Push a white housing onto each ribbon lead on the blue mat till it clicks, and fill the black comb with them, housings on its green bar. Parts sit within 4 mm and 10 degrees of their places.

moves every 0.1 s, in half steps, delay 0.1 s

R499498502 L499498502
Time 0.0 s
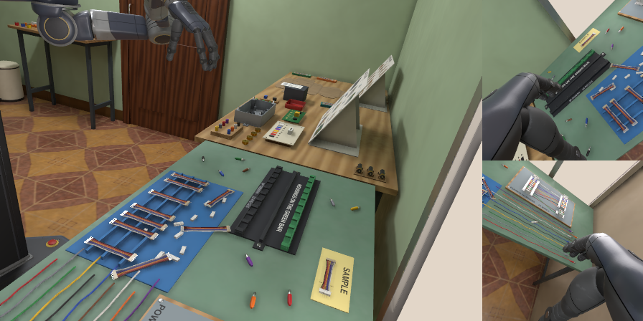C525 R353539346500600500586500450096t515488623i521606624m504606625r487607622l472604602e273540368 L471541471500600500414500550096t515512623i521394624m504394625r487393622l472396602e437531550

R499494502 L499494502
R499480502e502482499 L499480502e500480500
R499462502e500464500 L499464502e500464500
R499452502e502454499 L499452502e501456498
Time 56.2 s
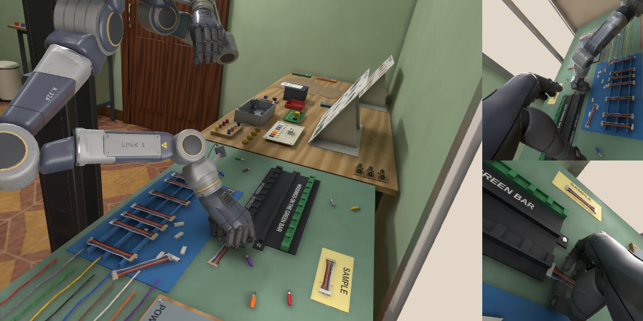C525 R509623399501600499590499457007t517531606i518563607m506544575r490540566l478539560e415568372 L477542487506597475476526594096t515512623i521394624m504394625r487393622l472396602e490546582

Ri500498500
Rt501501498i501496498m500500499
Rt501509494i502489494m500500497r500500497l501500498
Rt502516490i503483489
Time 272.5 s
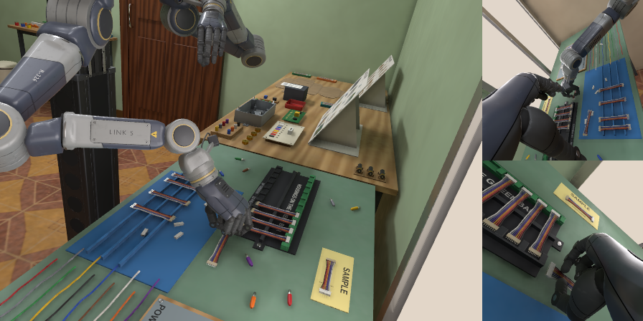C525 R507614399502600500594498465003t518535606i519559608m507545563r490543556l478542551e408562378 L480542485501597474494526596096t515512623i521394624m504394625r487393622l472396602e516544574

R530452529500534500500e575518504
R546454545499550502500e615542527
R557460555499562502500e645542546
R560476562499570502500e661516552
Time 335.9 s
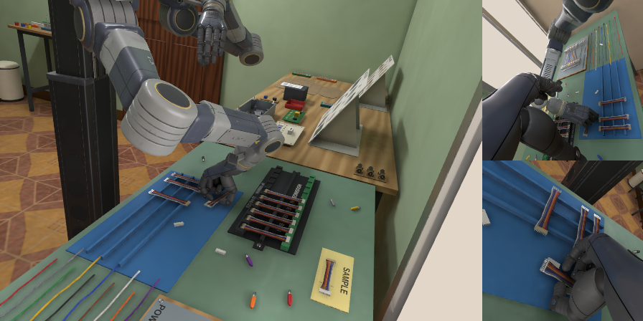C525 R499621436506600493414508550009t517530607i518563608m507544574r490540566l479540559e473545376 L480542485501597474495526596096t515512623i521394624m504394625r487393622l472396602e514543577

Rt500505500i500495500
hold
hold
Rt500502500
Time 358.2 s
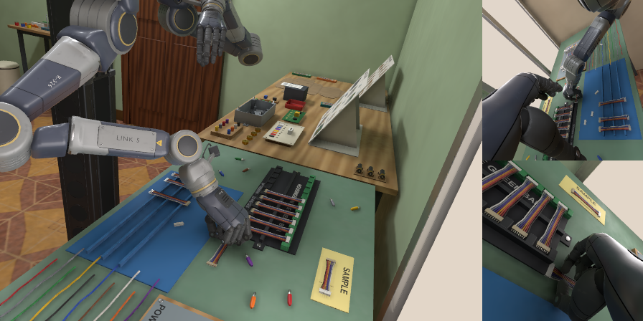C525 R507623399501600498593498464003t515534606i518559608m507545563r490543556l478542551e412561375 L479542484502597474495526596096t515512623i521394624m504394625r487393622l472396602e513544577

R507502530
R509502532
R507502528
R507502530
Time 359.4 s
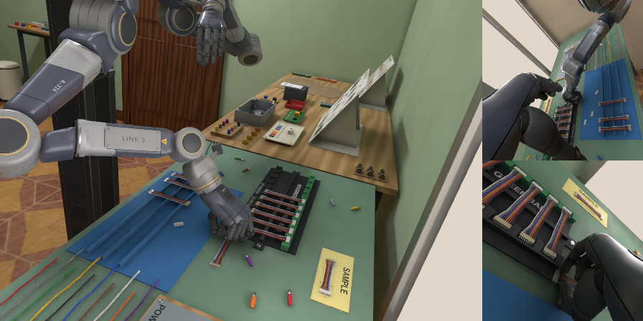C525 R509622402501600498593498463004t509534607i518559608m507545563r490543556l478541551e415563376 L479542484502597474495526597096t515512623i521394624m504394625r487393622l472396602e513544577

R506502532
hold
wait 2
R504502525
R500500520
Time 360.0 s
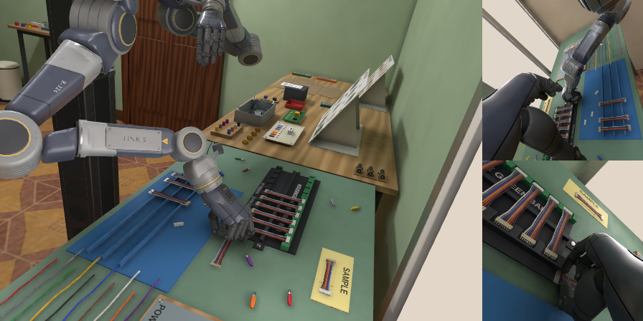C525 R509622402501600498593498463004t509534607i518559609m507545563r490543556l478541551e415564376 L479542484502597474495526597096t515512623i521394624m504394625r487393622l472396602e513544577

R498500513
R497500508
R495500504
R496502499
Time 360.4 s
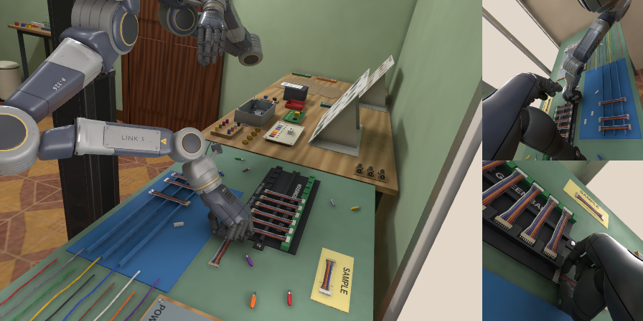C525 R509622402501600499593498464004t511533607i518559609m507545563r490543556l478541551e414562376 L480542485501597474495526596096t515512623i521394624m504394625r487393622l472396602e513544577

R496502499
R497502500
Rt504521486
hold
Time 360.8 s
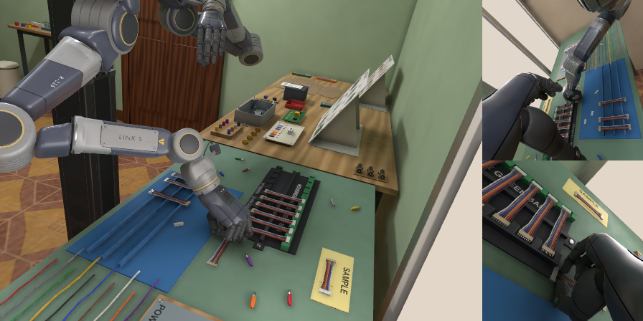C525 R508622401501600499594498465004t515533607i518559609m507545563r490543556l478541551e413561375 L479542485502597474495526596096t515512623i521394624m504394625r487393622l472396602e513543577

hold
hold
Rt502514493i503487493
R497500500t500502499i500497499
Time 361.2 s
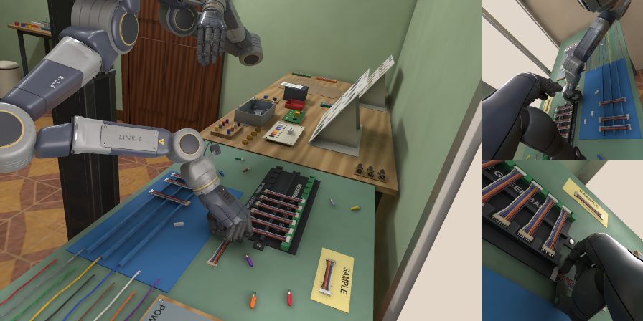C525 R508622401501600499594498465004t515533607i518559609m507545563r490543556l478541551e413561375 L479542485501597474495526596096t515512623i521394624m504394625r487393622l472396602e513544577

R497502500t500499500i499501500
R497502500t500497501i498502500
R494500491i499503500
R492500484t500498500
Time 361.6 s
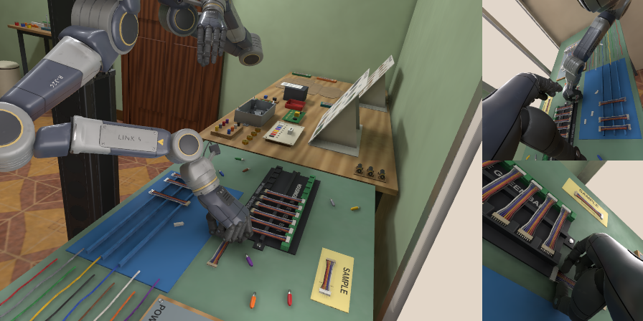C525 R508622401501600499594498465006t515532607i518560609m507545563r490543556l478541551e412561375 L480542485501597474495526596096t515512623i521394624m504394625r487393622l472396602e513544577

Rt500498500
hold
R498500499t500499500
Rt500499500
hold
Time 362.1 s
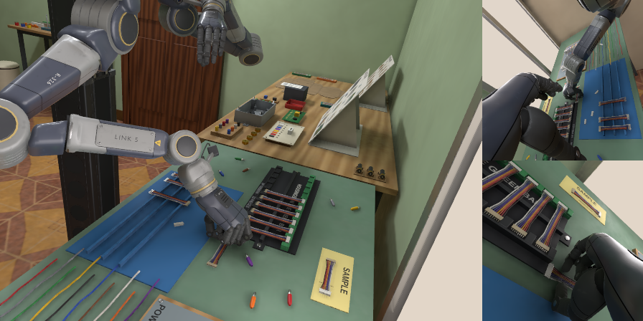C525 R507622399501600499594499465009t515530607i518562608m507545563r490543556l478541551e411559375 L479542485501597474495526596096t515512623i521394624m504394625r487393622l472396602e513543577

R498500503501494498500
R498502503501488498500
R498502503500492500500
Ri500501501
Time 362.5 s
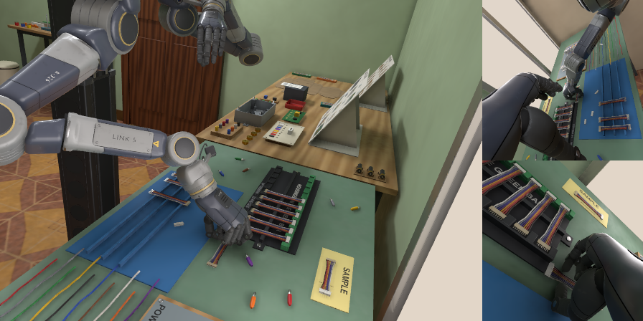C525 R507622399502600500595498469009t515529607i518562608m507545563r490543556l478541551e410558374 L479542485501597474495526596096t515512623i521394624m504394625r487393622l472396602e513543577

hold
hold
Rt502505500i500496500m500498512r500497510l501498508
hold
hold
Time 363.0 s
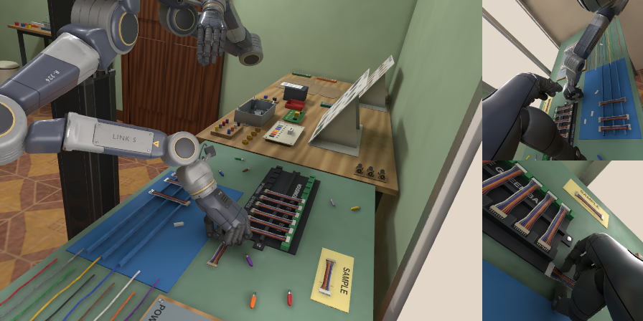C525 R507623399502600500595498470003t516533607i518559608m507543572r490540563l479539557e411557373 L479542485501597474495526596096t515512623i521394624m504394625r487393622l472396602e513544577

Rt501503500r500500503
Rt501501498i501497498m500501500
Rt502508495i502490494m500500498r500500498l500500498
Rt502514491i503484490m500500497r500500497
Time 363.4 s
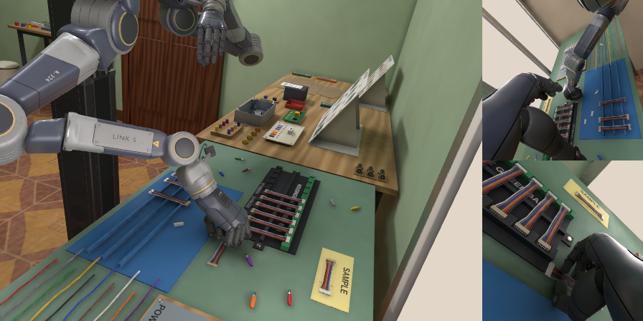C525 R507623399502600500595498470003t517533606i518558608m507543574r490540566l479539559e411557373 L479542485501597474495526596096t515512623i521394624m504394625r487393622l472396602e513544577

Rt502515492i503485491m500500497r500500497l501500497
Ri503485492m500500497r500500497
Rt502513493i502486493m500500497r500500497l501501498
Rt502512493i503487493m500500497r500500497l500500498
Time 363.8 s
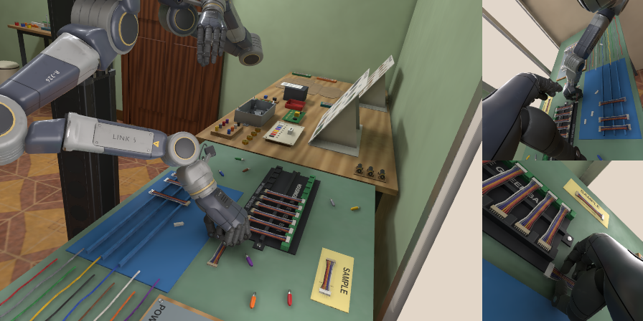C525 R507623399502600500595498470002t517533607i518558608m507543570r490540562l479540556e411557373 L479542485501597474495526596096t515512623i521394624m504394625r487393622l472396602e513544577

R499498502t502511494i503489494m500500497r500500497l500500498
Rt502509495i502490495m500500497l500500498
Rt501508495i501491495m500500497r500501497l500501498
Rt500507496i499492495m500500497l500501498
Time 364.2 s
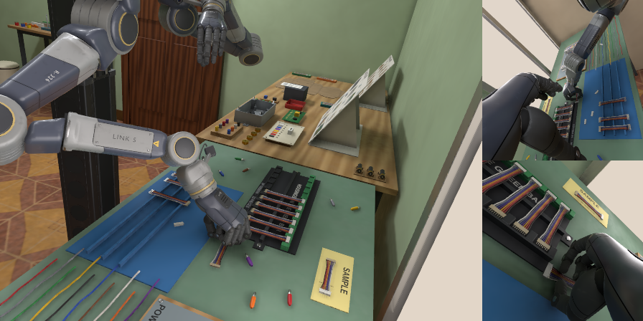C525 R507622399502600500595498470003t518533607i520558608m507543566r490540559l479540553e411557373 L479542485501597474495526596096t515512623i521394624m504394625r487393622l472396602e513544577

Rt501506497i501493496
Rm500501498r499501499l500501499
Rt501505497i501494497l500501499
R500500503500504500500m500501499r500502499
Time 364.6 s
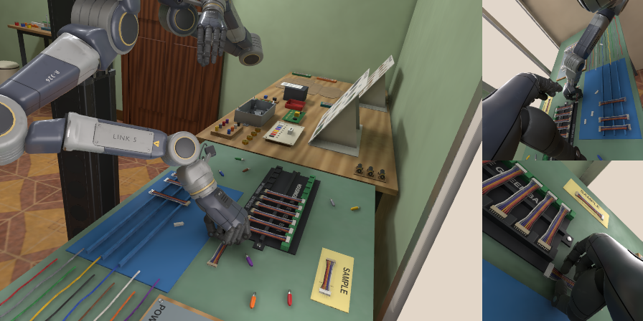C525 R507622399502600500595498470003t517533607i519558608m507544563r490541557l478542551e411557373 L479542485501597474495526596096t515512623i521394624m504394625r487393622l472396602e513543577

R500500503500508500500t501504497
R500500503500508500500i501495497
hold
R500500503500502500500r499501500
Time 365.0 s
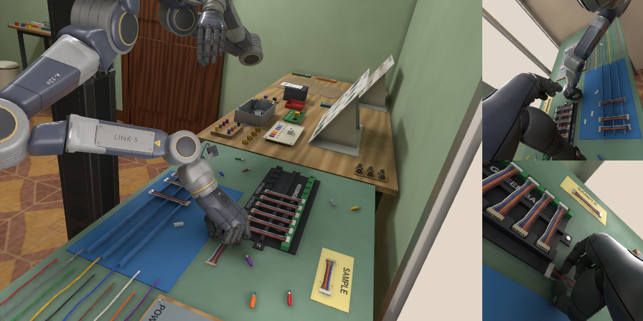C525 R507623399501600500594499465003t517533607i518558608m507545563r490543556l478542551e411560375 L479542485502597474495526596096t515512623i521394624m504394625r487393622l472396602e513544577

Rt501505497i501494497
Rt501506497i501493497
Ri501493496
Rt501503498i501496498
Rt500500499i500500499
Rt500498500i500502500
hold
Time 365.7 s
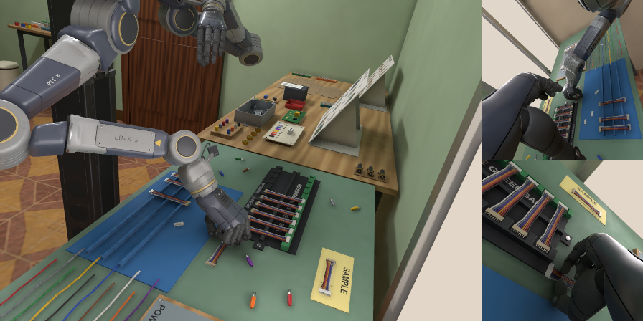C525 R507623399501600500594499465004t517533606i518558608m507545563r490543556l478542551e411560375 L479542485501597474495526596096t515512623i521394624m504394625r487393622l472396602e513544577

hold
hold
hold
hold
R497500498
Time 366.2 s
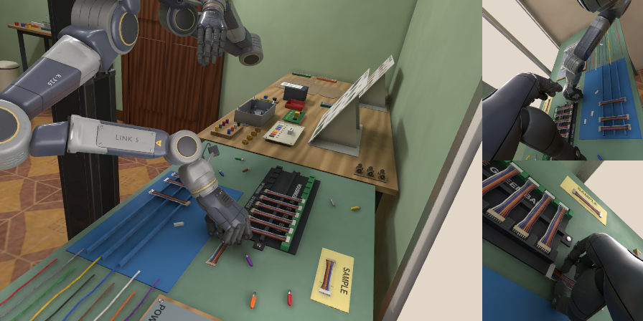C525 R507623400501600500594499465006t517531607i518560608m507545563r490543556l478542551e411560375 L479542485501597474495526596096t515512623i521394624m504394625r487393622l472396602e513544577

R496500492
R496500492i499501500
Rt500499500
hold
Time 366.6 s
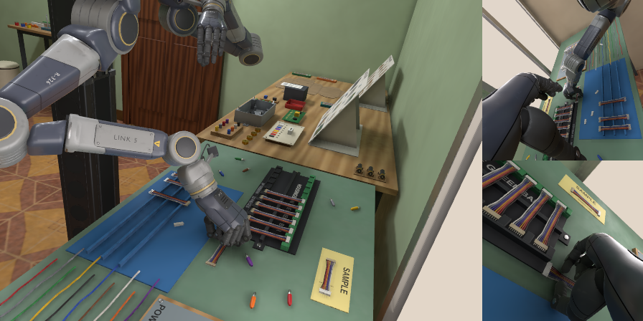C525 R507623398501600500594499465007t517531606i518560608m507545563r490543556l478542551e410559375 L479542485501597474495526596096t515512623i521394624m504394625r487393622l472396602e513544577

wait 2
Rt501505500i501496500m499499512r500497510l501497509
R499502502
R499504502i500495500
R497506500t500502499i500497499m500500502
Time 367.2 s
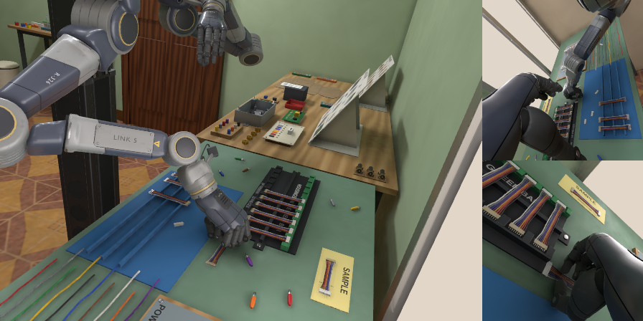C525 R507623398502600500594498465002t517533607i519558608m506543572r490540564l479539558e410559375 L479542485501597474495526596096t515512623i521394624m504394625r487393622l472396602e513544577

Rt501510494i502490494m500500498r500500498l500501498
R497506500t503517490i504484489m500500497r500500497l501500497
Rt503520488i504482488m500500497l501500497
Rt503521488i504481488m500500497r500500497l501501497
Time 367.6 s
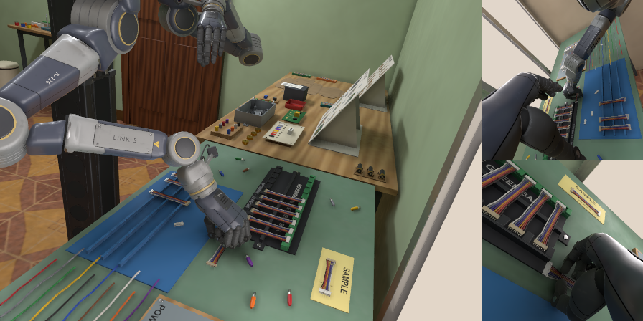C525 R507623398502600500594498465002t517533606i519558608m506543572r490540564l479539558e410559375 L479542485501597474495526596096t515512623i521394624m504394625r487393622l472396602e513544577

Rm500500497r500500497l501500497
Ri504481487m500500497l500500498
Rm500500497r500501497l500500498
hold
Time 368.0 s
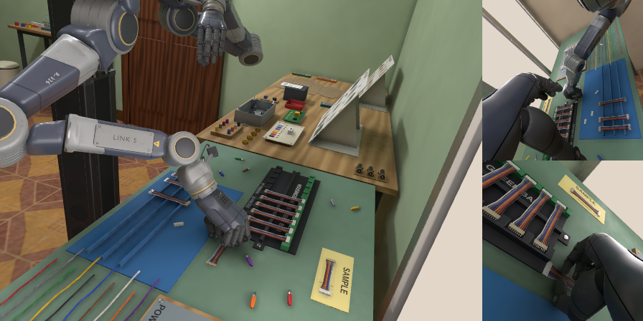C525 R507623398502600500594498465002t517534607i518558608m506543568r490540561l479539555e410559375 L479542485501597474495526596096t515512623i521394624m504394625r487393622l472396602e513544577

Rm500500497r500501497l500501498
R498506503
R498506506m500500497r500501498l500501498
R501506508
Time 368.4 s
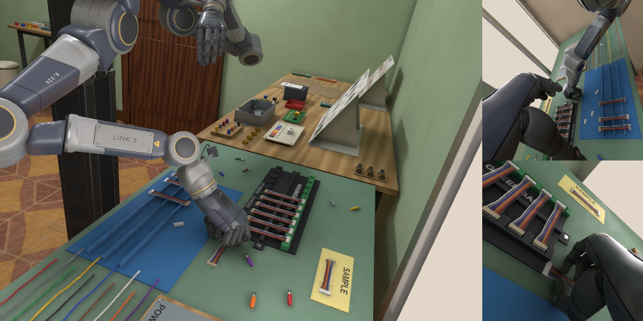C525 R507623398502600499593498464002t518534607i519558608m506543565r490541557l478540552e410559375 L479542485501597474495526596096t515512623i521394624m504394625r487393622l472396602e513544577

R502506511m500501498r500501499l500501499
R502506514
R504506515
R504506518
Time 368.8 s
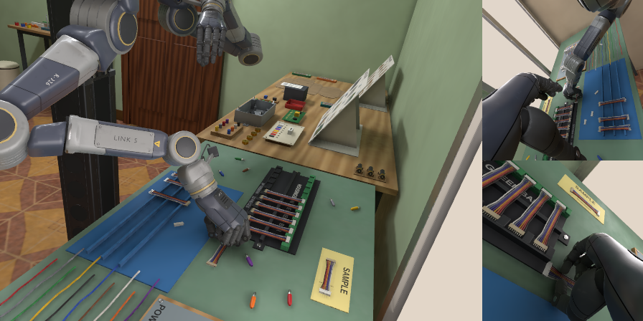C525 R507623398502600499593498464003t517534607i519558608m506544563r490542556l478541551e411560375 L479542484502597474495526596096t515512623i521394624m504394625r487393622l472396602e513544577

R504504521
R504504521
R505504524
R505504524
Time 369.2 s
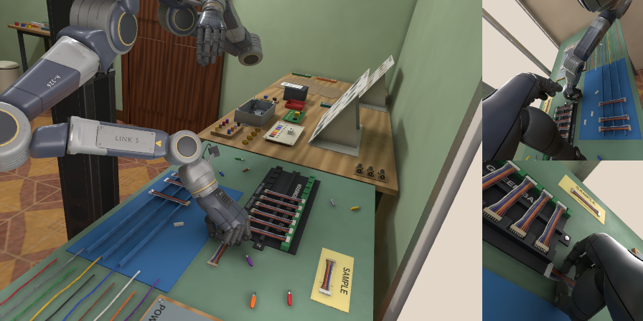C525 R507623399501600499593498464003t515534607i519558608m506544562r490542556l478541551e411561375 L479542484502597474495526596096t515512623i521394624m504394625r487393622l472396602e513544577

R507504528
R507504530
R507504530
R506504529
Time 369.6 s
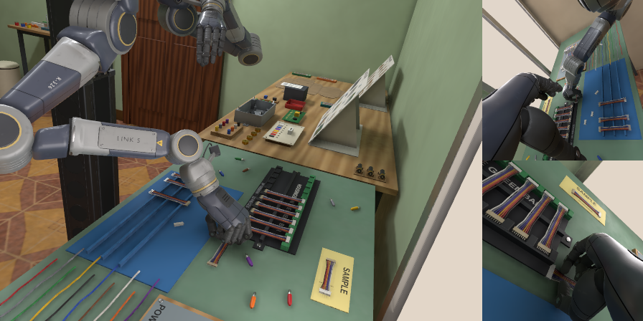C525 R508622400501600499593498464003t513534607i519558608m506544562r490542556l478541551e412562376 L479542484502597474495526596096t515512623i521394624m504394625r487393622l472396602e513544577

R507504528
R507504530
R508504533
R508504536
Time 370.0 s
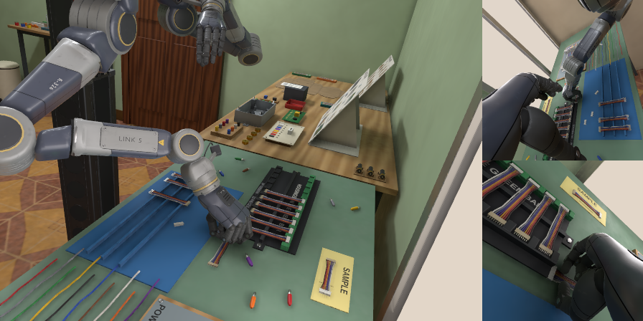C525 R508622400501600498593498463003t512534607i519558608m506544562r490542556l478541551e413562376 L479542484502597474495526597096t515512623i521394624m504394625r487393622l472396602e513544577

R508504536
R508504536
R508504536
R508504536
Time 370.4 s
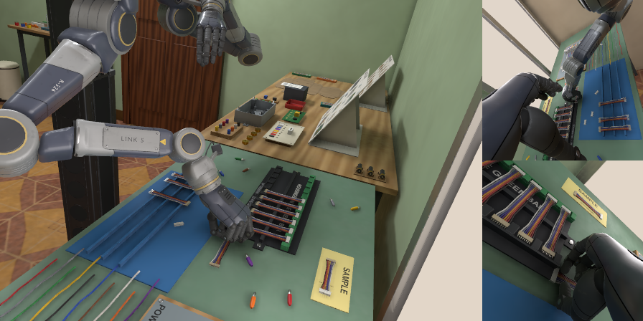C525 R509622401501600498593498463003t511533607i519559608m506544562r490542556l478541551e414563376 L479542484502597474495526597096t515512623i521394624m504394625r487393622l472396602e513544577

R510504540
R508504539
hold
hold
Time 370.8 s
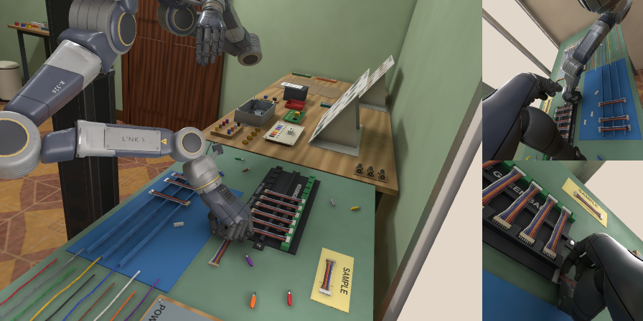C525 R509622402501600498593498463003t510533607i518559609m506544562r490542556l478541551e414564377 L479542484502597474495526597096t515512623i521394624m504394625r487393622l472396602e513544577

R508502533
R506502529
R503500522
R501500518
R500500513
